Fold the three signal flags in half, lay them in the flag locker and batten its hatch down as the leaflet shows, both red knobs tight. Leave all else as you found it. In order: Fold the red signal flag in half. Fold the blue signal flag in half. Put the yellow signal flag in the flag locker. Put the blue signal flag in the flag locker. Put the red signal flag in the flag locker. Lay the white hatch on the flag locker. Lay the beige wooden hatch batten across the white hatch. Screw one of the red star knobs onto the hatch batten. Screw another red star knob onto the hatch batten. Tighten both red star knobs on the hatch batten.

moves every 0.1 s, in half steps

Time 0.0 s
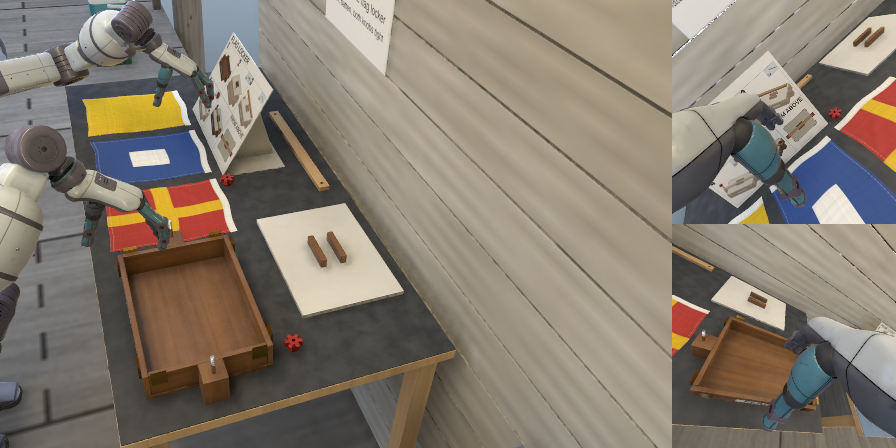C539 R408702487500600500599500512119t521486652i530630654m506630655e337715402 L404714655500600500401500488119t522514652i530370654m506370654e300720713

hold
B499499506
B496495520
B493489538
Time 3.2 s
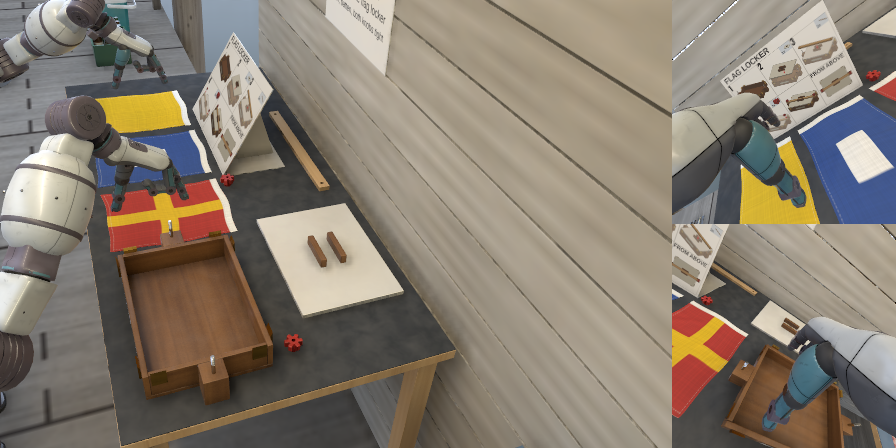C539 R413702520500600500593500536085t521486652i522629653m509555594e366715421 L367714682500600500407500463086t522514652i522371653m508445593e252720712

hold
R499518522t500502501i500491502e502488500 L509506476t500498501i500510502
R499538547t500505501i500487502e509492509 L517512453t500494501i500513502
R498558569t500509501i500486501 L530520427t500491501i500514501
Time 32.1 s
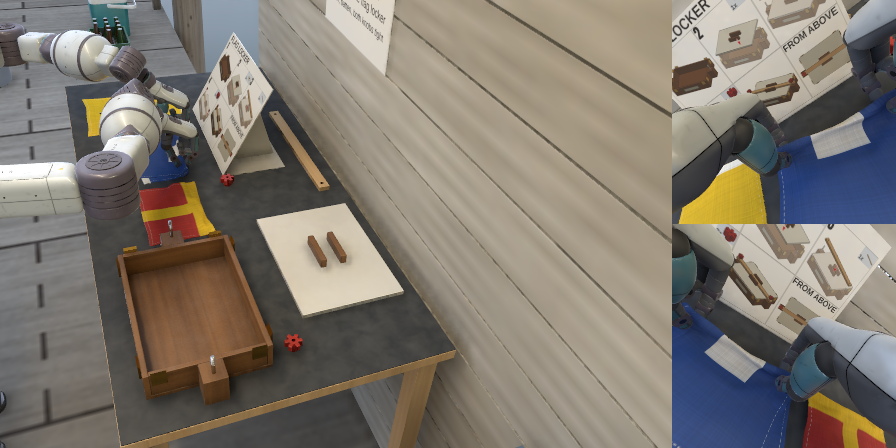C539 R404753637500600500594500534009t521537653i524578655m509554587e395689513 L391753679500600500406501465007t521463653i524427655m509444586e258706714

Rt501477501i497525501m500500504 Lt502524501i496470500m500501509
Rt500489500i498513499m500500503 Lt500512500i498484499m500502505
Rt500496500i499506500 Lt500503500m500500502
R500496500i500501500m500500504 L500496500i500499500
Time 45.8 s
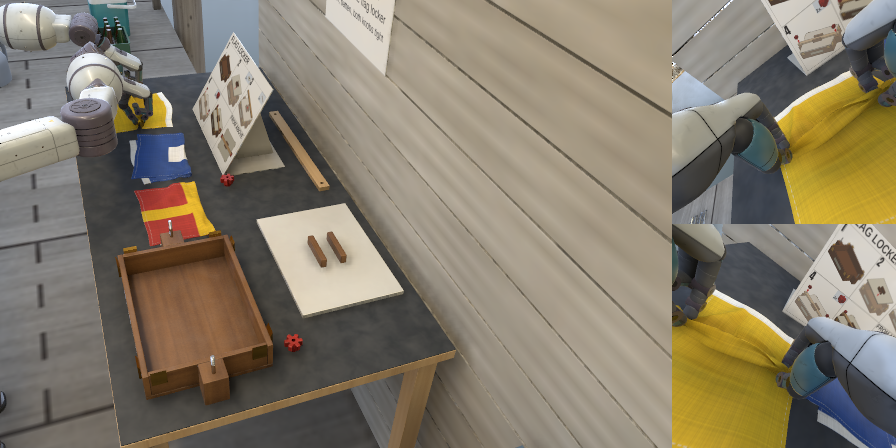C539 R356757699499600500594501535000t523549651i525570653m508554586e364695579 L340755742500600500406500465000t522452652i525432654m509444579e203696711

Rt501513496i502485495m500500496
Rt501511496i502487495m500500496
Rt501513496i502485495m500500496
Rt501514495m500500497
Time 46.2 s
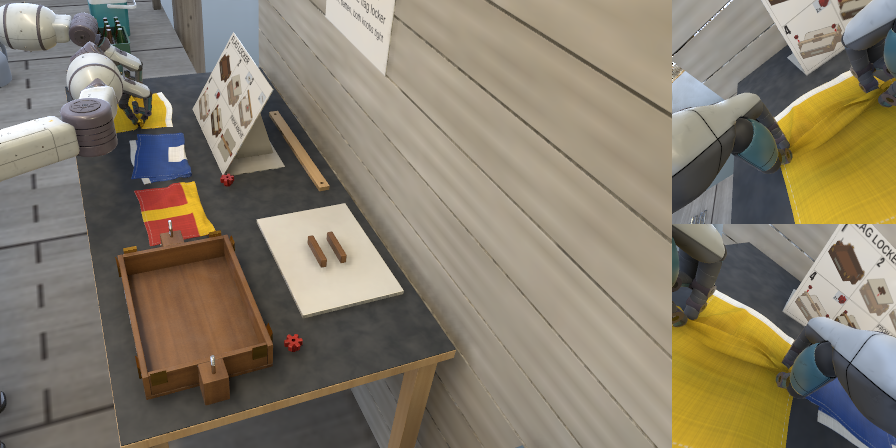C539 R356757699499600500594501535000t522549651i525569653m508554581e364695579 L340755742500600500406500465000t522452652i525432654m509444579e203696711

Rm500501497
Rt501515495i503484494
Rm500502498
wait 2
R502500502
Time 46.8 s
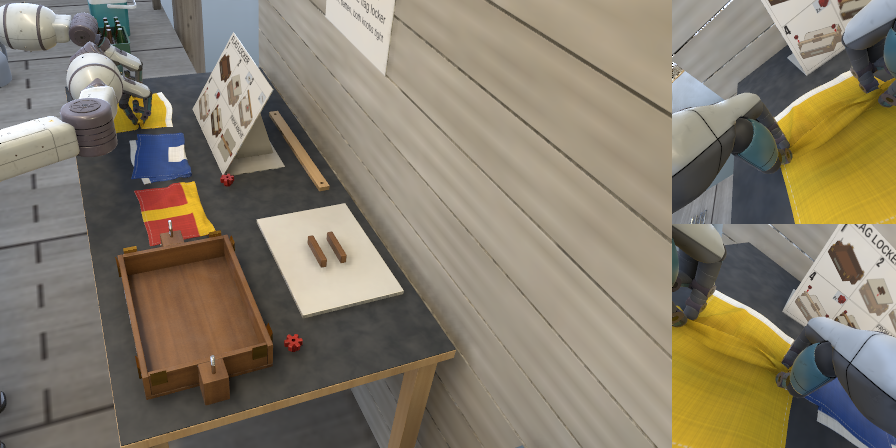C539 R356757699499600500594501535000t523549652i525569653m509556578e365695579 L340755741500600500406500465000t522452652i525432654m509444579e203696711

R502492502 L502504500
R500472502 L502484500
R498450502 L502460498
R498438502 L501440496
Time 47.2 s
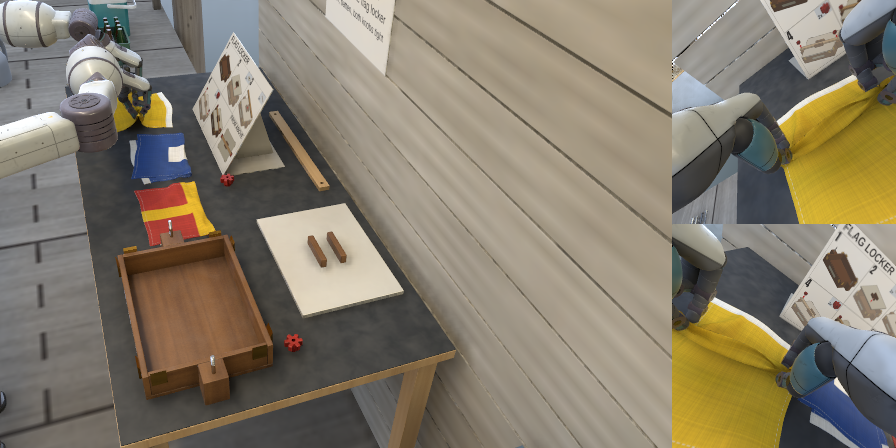C539 R357749699499600499594501535000t523549652i525569654m509556578e364692579 L341750741500600500406500465000t522452652i525432654m509444579e203695711

R498436502 L501434496
R498448502e496480503 L502448498
R500462502 L502464500
R502484502 L502482500
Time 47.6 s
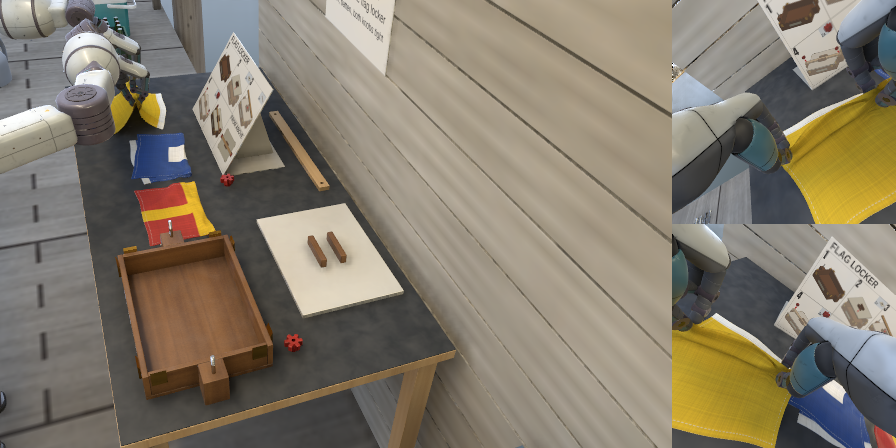C539 R356739699499600499594501535000t523549652i525569654m509556578e364687579 L341740741501600500406501465000t522452652i525432654m509444579e204695711

hold
hold
hold
R483480492 L483480494
R463458485 L464458487
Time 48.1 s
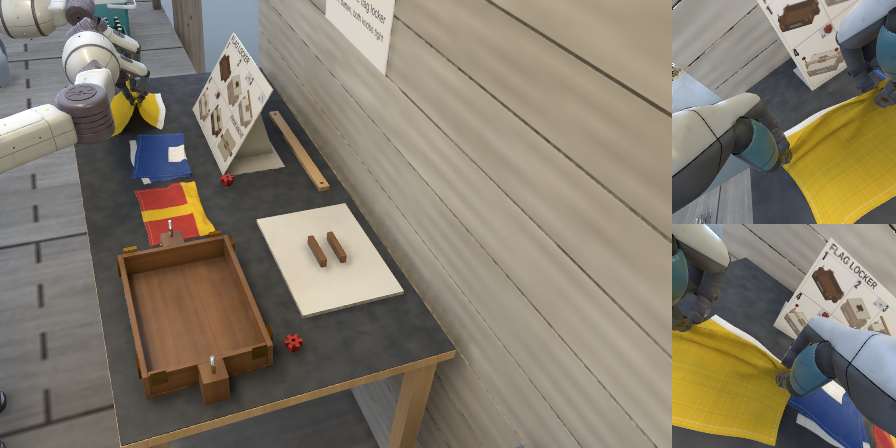C539 R356739699499600499594502535000t523549652i525569654m509556578e364685579 L341739741500600500406500465000t522452652i525432654m509444579e203694711

R444434480e495434493 L444434480500500498500
R434424475e488418498 L433422473
R431418474500500500500e481402495 L429416474
R440430477e477406495 L438428477
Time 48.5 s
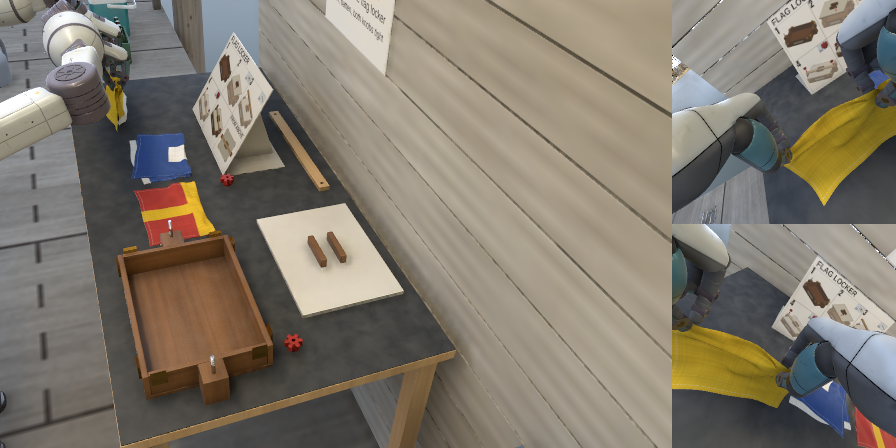C539 R344725695499600500594501535000t523549652i525569654m509556578e362670578 L329725736501600501406502465000t522452652i525432654m509444579e191690707

R483472492e487448496 L481472493
R528522512 L530522512
R562560525 L564560525
R573570530 L573574528
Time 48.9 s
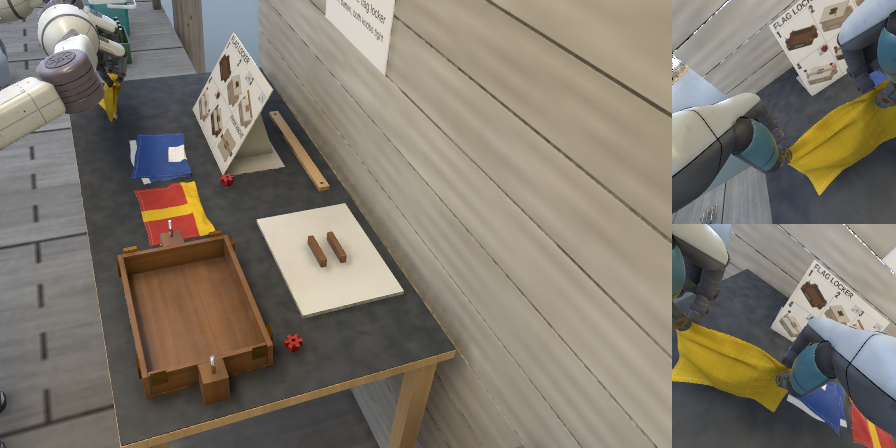C539 R343722694499600500594501535000t523549652i525569654m509556578e361666578 L327722736501600500406502465000t522452652i525432654m509444579e194690708

R571566526 L569570526
R566562523e511562506 L564564525
R566564525e511576506 L566564525e563526519
R569570526e505568507 L571570526e565520517
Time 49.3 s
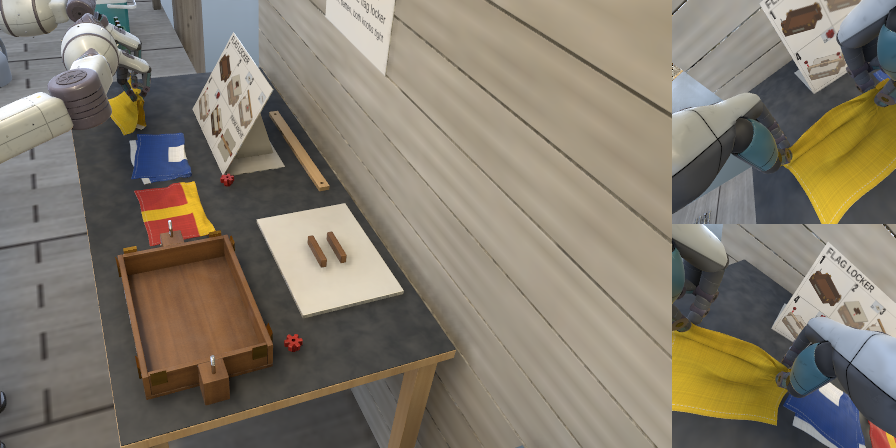C539 R359738701498600499594502535000t523549652i525569654m509556578e363678579 L344738742501600499406500465000t522452652i525432654m509444579e207696712

R569566526e499554508 L571566526e565520515
R564564523e499570508 L562564523
R551550519e497562508 L549552519
R539538515 L537538515
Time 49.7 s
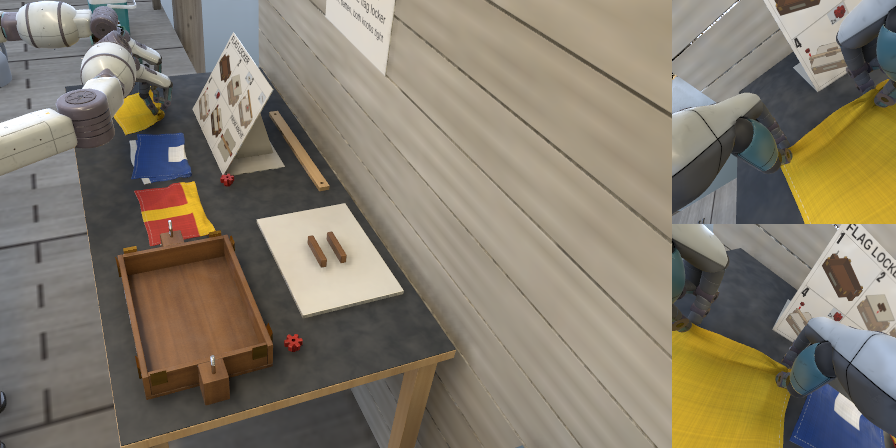C539 R373752705498600499594503535000t523549652i525569654m509556578e362691582 L357752747500600499406500465000t522452652i525432654m509444579e220701715

R519518507 L519518507
hold
hold
R500498500
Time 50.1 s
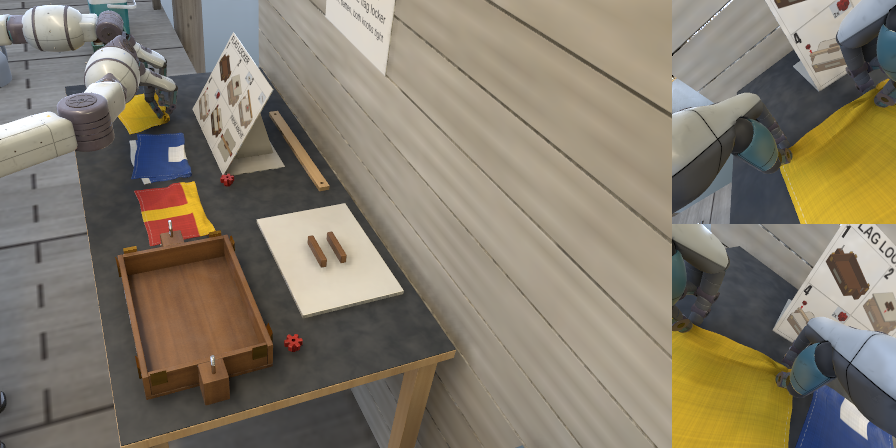C539 R375754706498600499594502535000t523549652i525569654m509556578e362693582 L360754748501600500406501465000t522452652i525432654m509444579e222702715

hold
R500500500 L500500502
R489482494 L489482496
R478458485 L476458485
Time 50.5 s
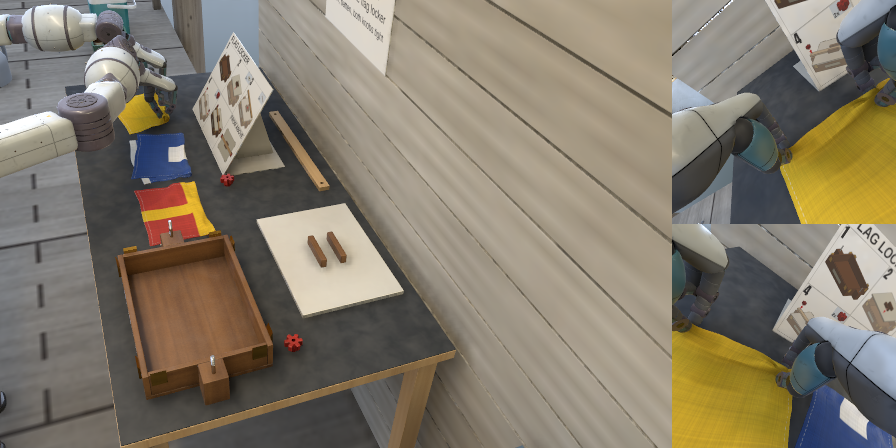C539 R375753706498600499594502535000t523549652i525569654m509556578e362692581 L359753747501600500406501465000t522452652i525432654m509444579e222701715

R460430476500498500500 L460428474500498500500
R449410469 L448408465
R444398464500496500500 L440396462500498500500
R442396460 L439394458
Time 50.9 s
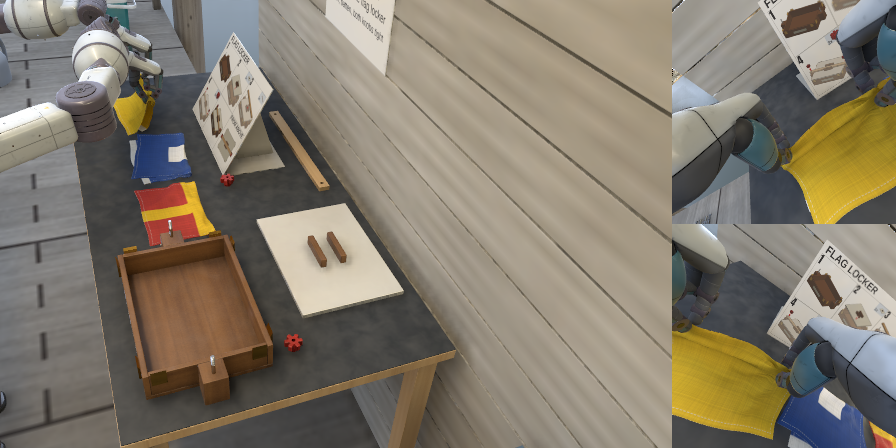C539 R365735700499600501593501536000t523549652i525569654m509556578e365682577 L349735741501600501407502464000t522452652i525432654m509444579e211696713

R452400446498498500500e515416465 L447398445498498500500
R463406429e521412448 L459406427498496502500
R484426405e533414424 L482426404
R505448386e544426402 L505446384
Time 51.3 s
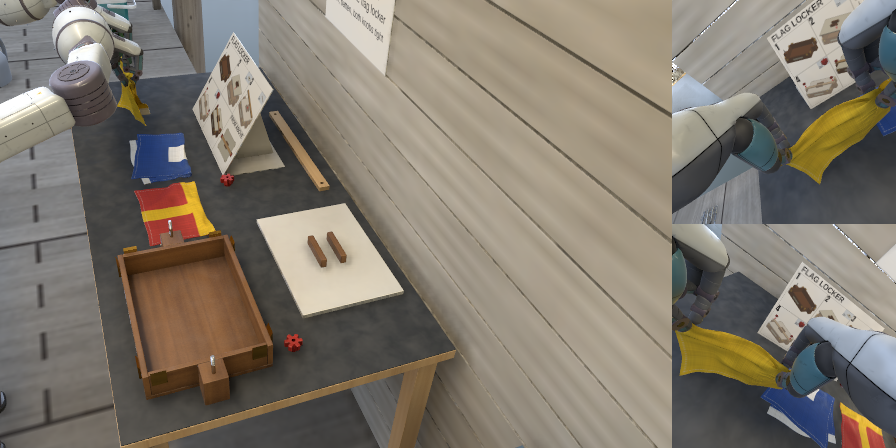C539 R357716686500600501593500538000t523549652i525569654m509556578e370665566 L340716727502600501408502462000t522452652i525432654m509444579e204693712

R524468375e553452391 L522468373
R532482372497498505500e556480387 L532480372
R534486374e553486379 L536486371
R536486371e545490380 L536488373
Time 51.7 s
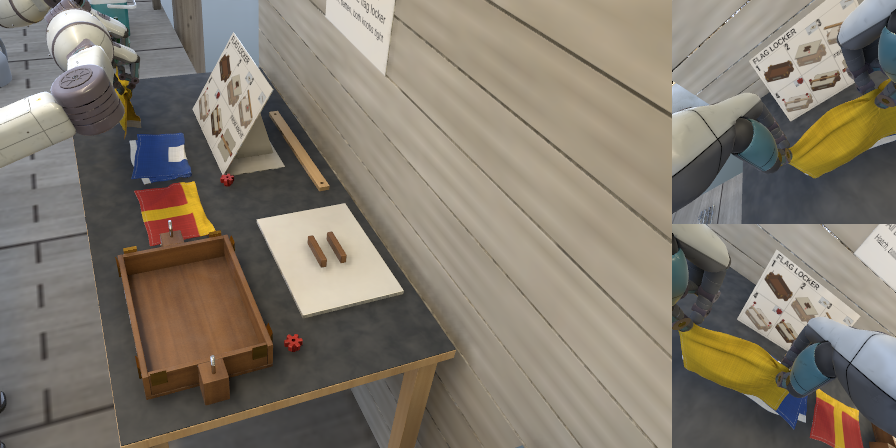C539 R362710659499600501592500539000t523549652i525569654m509556578e382658542 L345710700501600501408501462000t522452652i525432654m509444579e213693714

R536484371 L534484372
R534484372 L534484372e591496511
R534486372 L534486372
R534486372 L534484374
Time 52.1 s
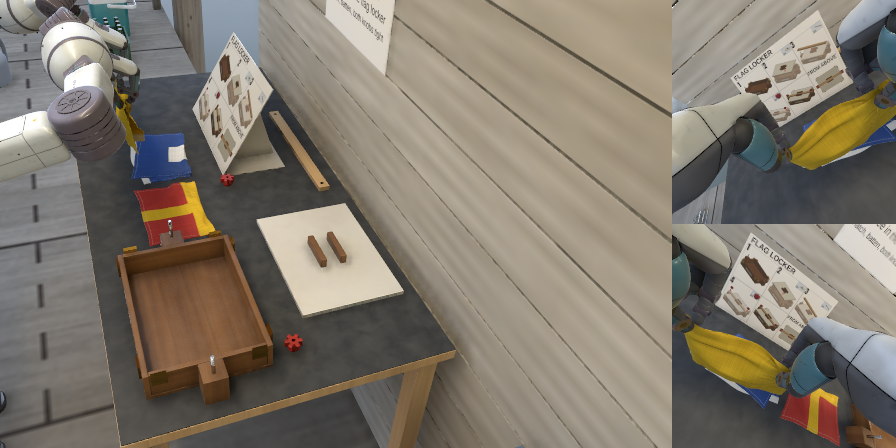C539 R369707632500600501592500539000t523549652i525569654m509556578e389657515 L352707673501600501408502462000t522452652i525432654m509444579e232693716

R536488371 L532486374
R536486371 L534486374e628488489
R534486372 L534484374e633478480
R534486372 L532484372e635476472
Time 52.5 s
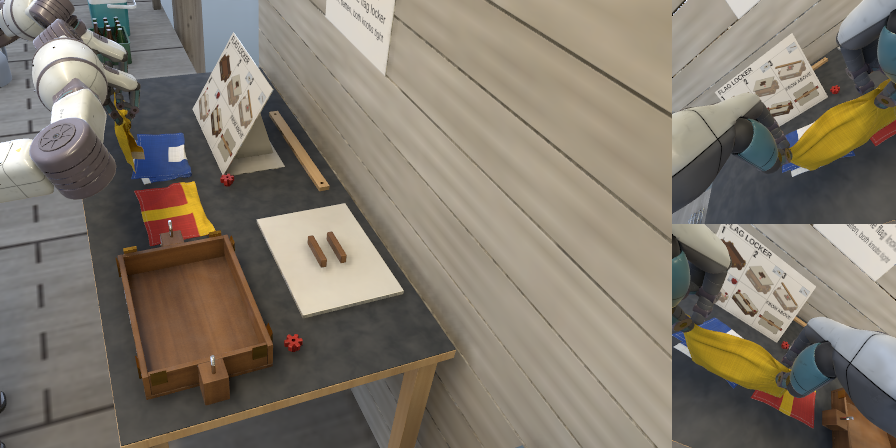C539 R375704609500600500592500538000t523549652i525569654m509556578e390659486 L358705649501600501408501462000t522452652i525432654m509444579e259691714

R534486372 L532486374e636480464
R534484374 L534486374e637474454
R534484374 L534486374e633466444
R534484374e458538369 L534484372e608426440
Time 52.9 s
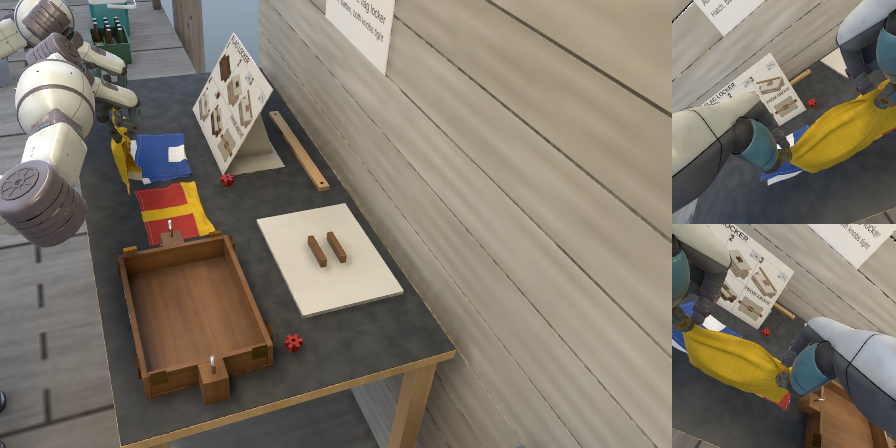C539 R382701582500600500592500538000t523549652i525569654m509556578e384663457 L365701622501600500408501462000t522452652i525432654m509444579e287685704

R532486374 L532482372e587384435
R532486372 L532482374e580382426
R534486374500500502500 L534484376e587416418
R538490375 L538488375e584422409
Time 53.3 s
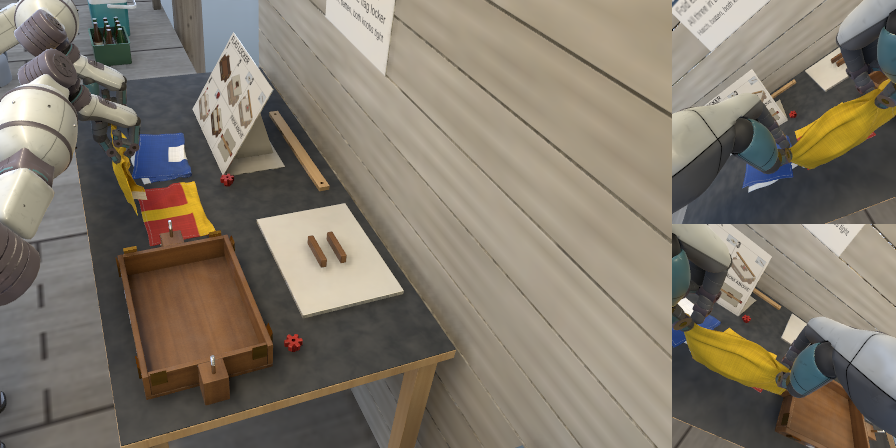C539 R390698551499600500592501538000t523549652i525569654m509556578e372672429 L373698592500600501408501462000t522452652i525432654m509444579e307663688

R545494378 L542494376e581436405
R547496378 L545496378e584458397
R547498380 L547498380e582474395
R549500380 L549500380e577484392
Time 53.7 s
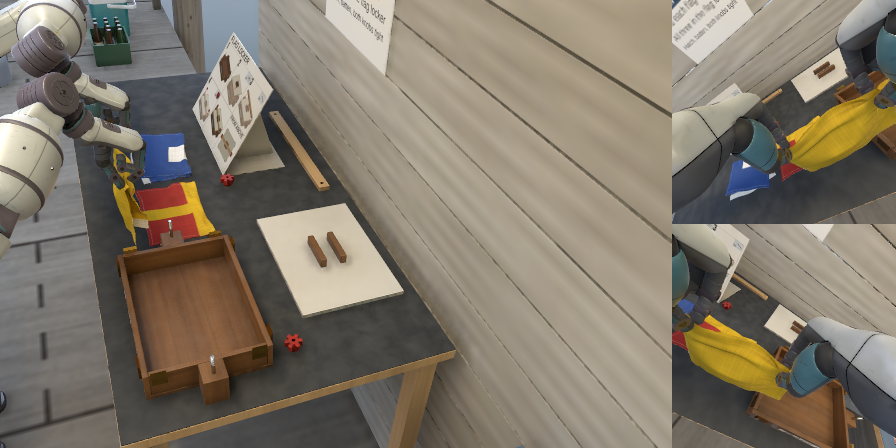C539 R399697525499600500592501538000t523549652i525569654m509556578e354680408 L382697566500600501408500462000t522452652i525432654m509444579e325653666

R551500379 L551500379e570488389
R551500379 L551500379e562486386
R551500379 L551498379e555490383
R549500380 L549498380e548494384
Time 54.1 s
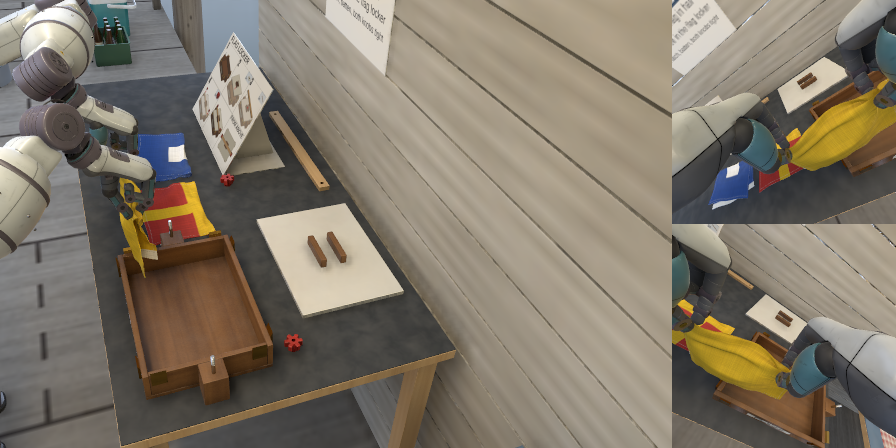C539 R409697503499600500592502538000t523549652i525569654m509556578e338686395 L391697543500600501408500462000t522452652i525432654m509444579e339650641

R551500379 L549500380e537488381
R551500381 L551498381e518460378
R546500388 L548498388e512466387
R541500397 L544496399e513488395
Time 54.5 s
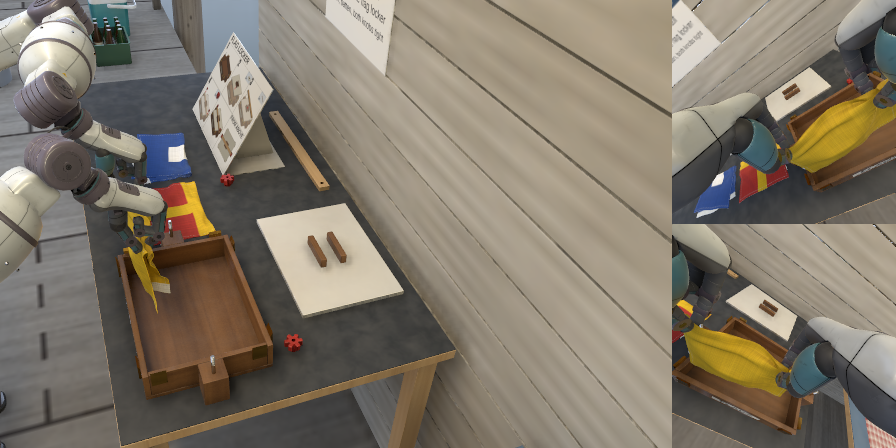C539 R420697474498600500592502539000t523549652i525569654m509556578e326690389 L403697515499600501408500462000t522452652i525432654m509444579e344645615

R532502418 L535500420e512506419
R526502444 L526500444e508506442
R514498472 L514498472
R505498491 L505498493
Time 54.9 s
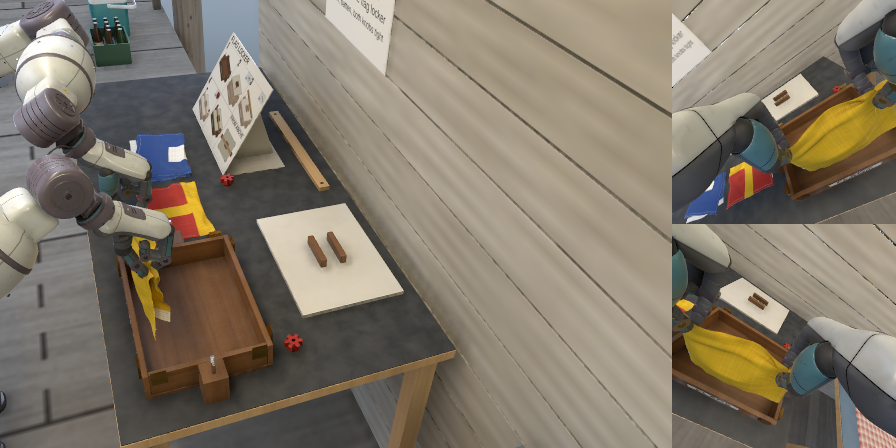C539 R426697461498600500592502538000t523549652i525569654m509556578e323692387 L408697501500600501407500462000t522452652i525432654m509444579e346645601

hold
hold
R500500500 L500500500
hold
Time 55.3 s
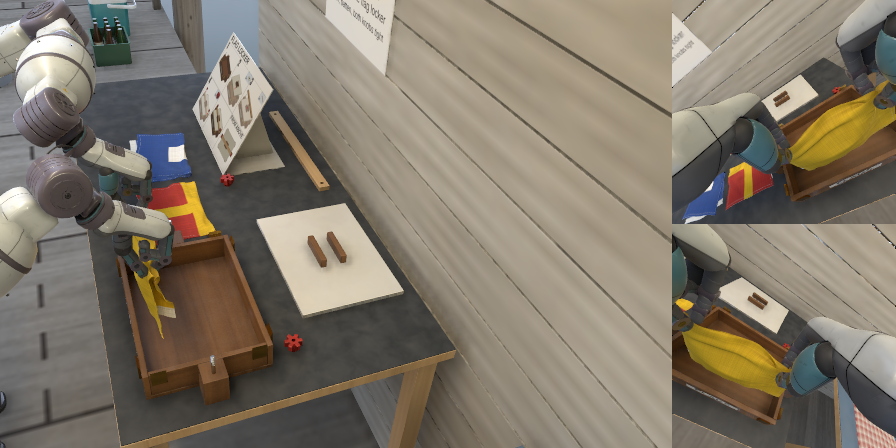C539 R426697461499600499592501538000t523549652i525569654m509556578e323692387 L408697502500600500407501462000t522452652i525432654m509444579e346646601

hold
hold
hold
hold
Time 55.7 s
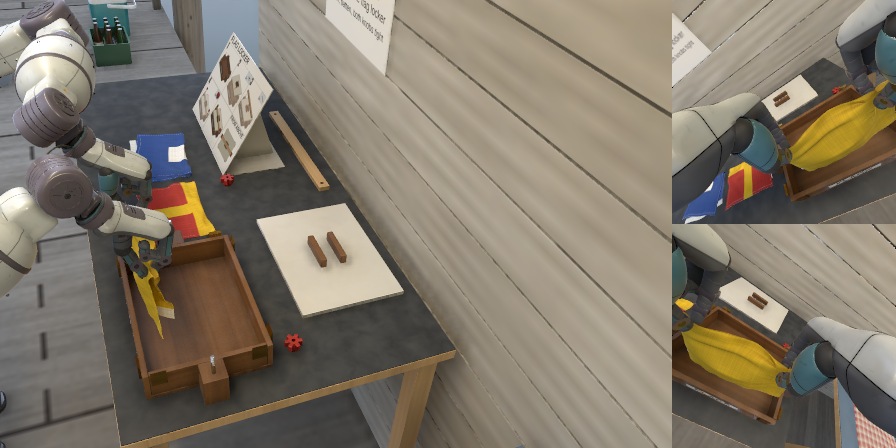C539 R426697461499600499592501538000t523549652i525569654m509556578e323692387 L408697501501600500407501462000t522452652i525432654m509444579e346646601

hold
hold
hold
hold
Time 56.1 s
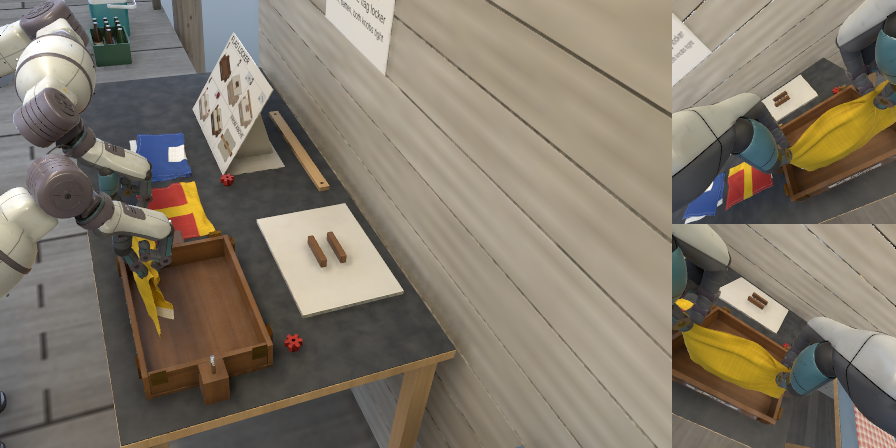C539 R426697461499600499592501538000t523549652i525569654m509556578e323692387 L408697501501600500407501462000t522452652i525432654m509444579e346646601

hold
R498526500 L500528500
R496556501 L498556500
R496576501500502500500 L498576502e511530508
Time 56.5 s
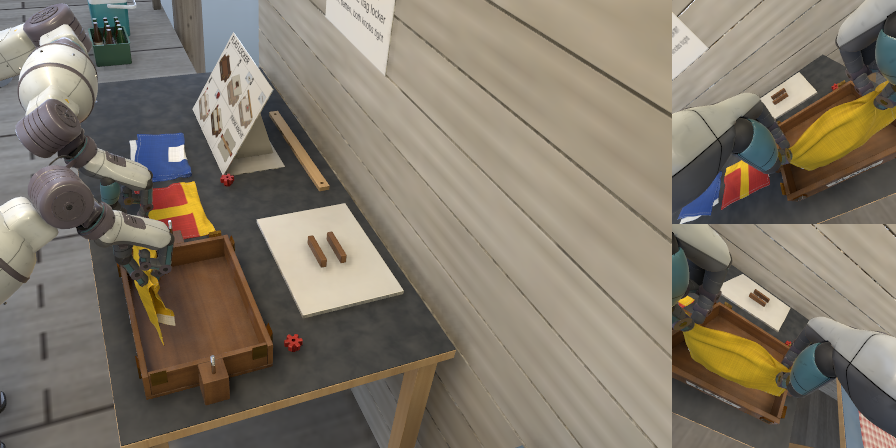C539 R425705461499600499592501538000t523549652i525569654m509556578e320692386 L408704501501600500407501462000t522452652i525432654m509444579e347649602

R501580504 L501580504500502500500
R511580508 L514580510
R526578514 L528578514
R545574520 L548572521
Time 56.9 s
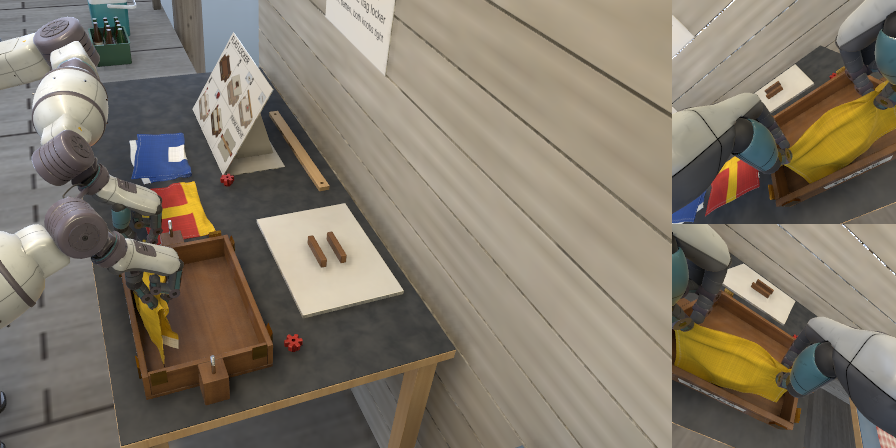C539 R429721463499600499593502537000t523549652i525569654m509556578e318694385 L412721504500600501407501463000t522452652i525432654m509444579e350657604

R558566524 L558568524e518568513
R562564525 L562564525e518574513
R562562525 L562564525e516580510
R562562525 L562562525e513576508
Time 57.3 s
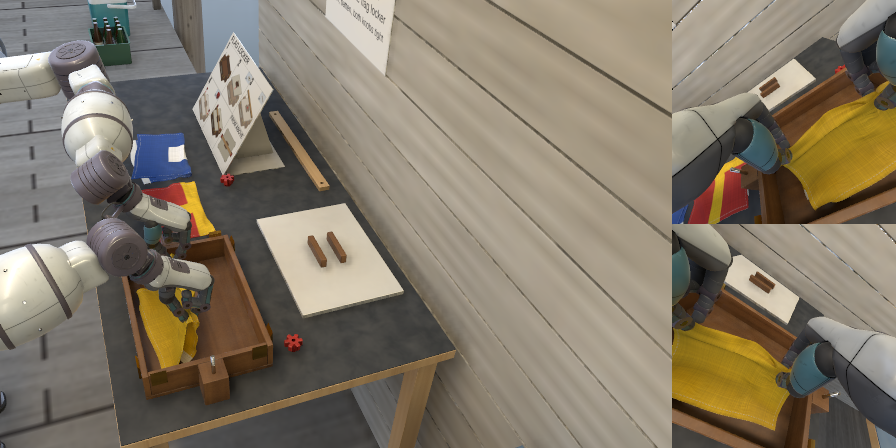C539 R442735468498600499593502538000t523549652i525569654m509556578e327693390 L425735509500600500407500463000t522452652i525432654m509444579e354671606

R562562525 L560566525e511570504
R564562525 L562562525e508578503
R562558523 L560558523e505572503
R552552521 L550554521e504550497
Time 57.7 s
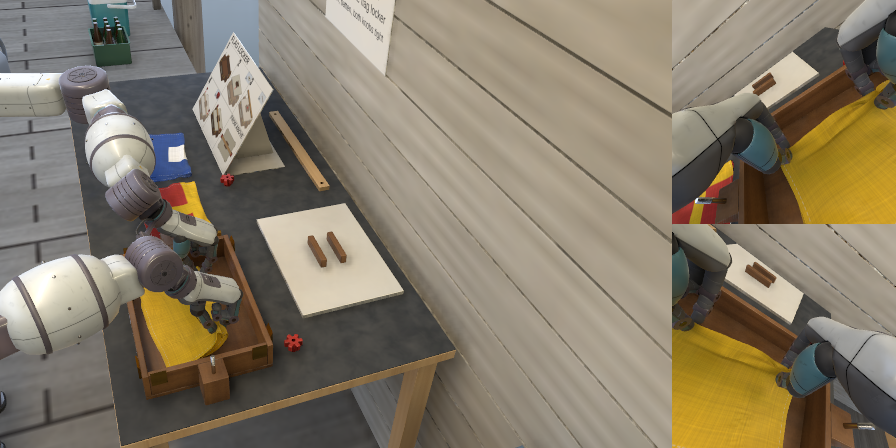C539 R455748473498600499593502538000t523549652i525569654m509556578e339694396 L438748514500600500407500463000t522452652i525432654m509444579e356687606

R539536515 L537538515
R519516507 L519518507
R505504503
R500498500
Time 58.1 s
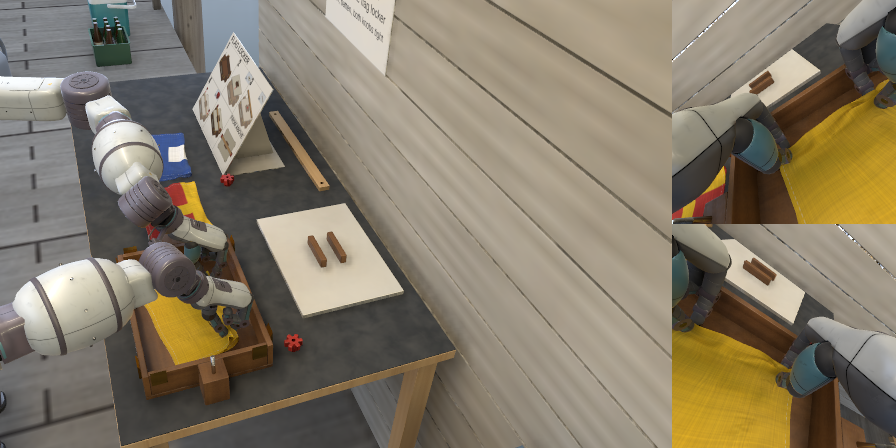C539 R459752475498600499593502538000t523549652i525569654m509556578e343694399 L442752516500600500407500463000t522452652i525432654m509444579e356691605

hold
hold
hold
R500498500t501512495i502487495m500499502 L500498500t501486495i503515494m500500501
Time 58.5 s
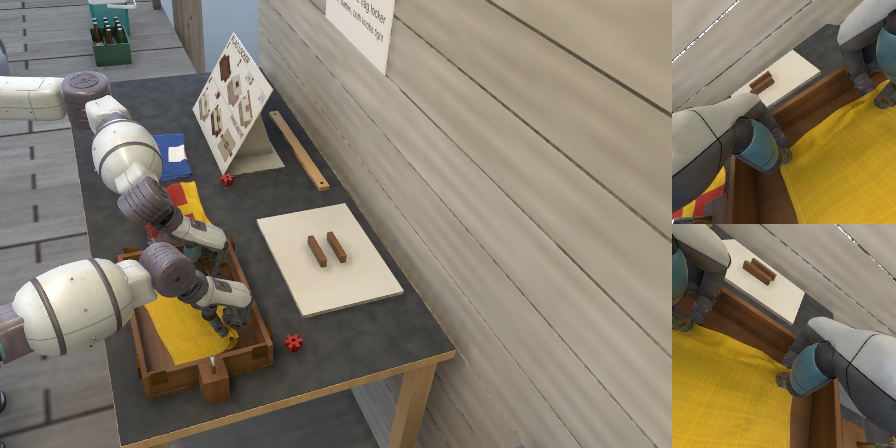C539 R459752475499600499593501538000t523549652i525569654m509556578e343694398 L442751516501600500407501463000t522452652i525432654m509444579e356691605

R500496500t500500499i500499499m500500502 L500496500t500499499i500501498m500499504
R500496500t499485501i498513501m500497509 L500496500t499514501i498486500m500503508
Rt499481502i497518501m500499512 Lt499519502i497481501m499500509
Rt499482502i497517501 Lt499519502i497482502m500500505
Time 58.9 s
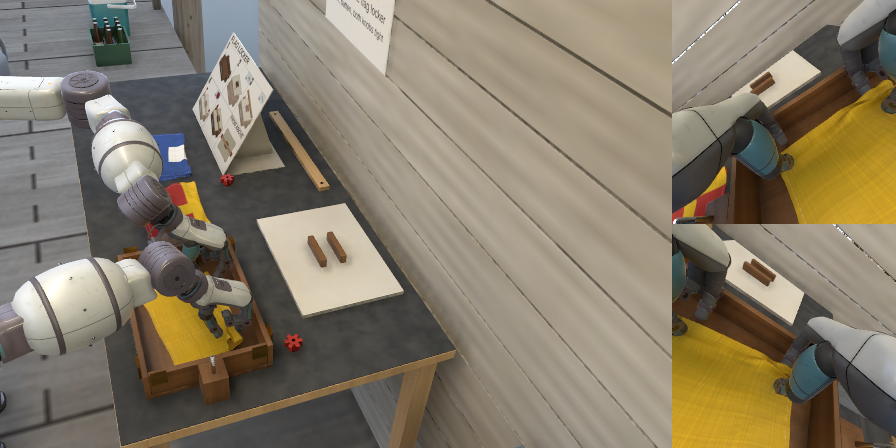C539 R459751475499600499593501538014t522534653i523583654m509554589e343694398 L442751516501600500407501463014t521466653i523417655m509445588e356691605

Rt499491501i498508501m500501506 Lt500509501m500500503
Lt500503500i500498500m500500503
R500496500 L500496500
R500474500 L500474500m500500503
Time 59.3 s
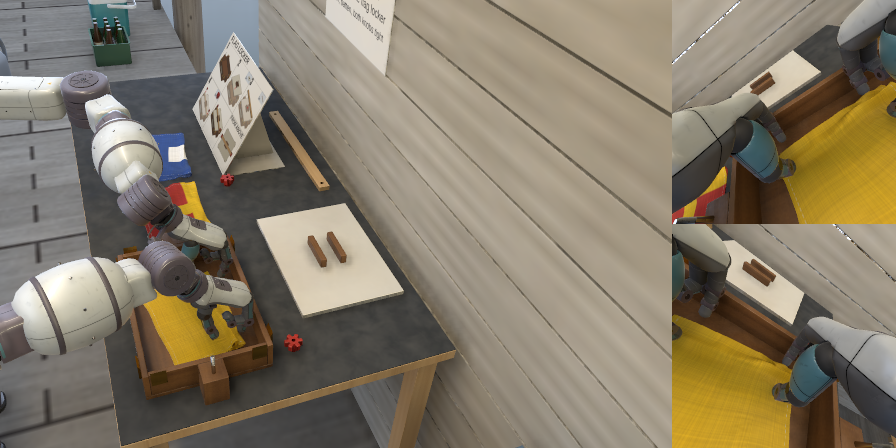C539 R459750475499600499593501538023t521528653i522588655m509554592e343694398 L442750516501600500407501463022t521471653i522413655m509445591e356691605

R500446500 L500446500
R498414500 L498414500e498452498
R497394505e507478505 L497392505e496438501
R490388526 L489386524e491440524
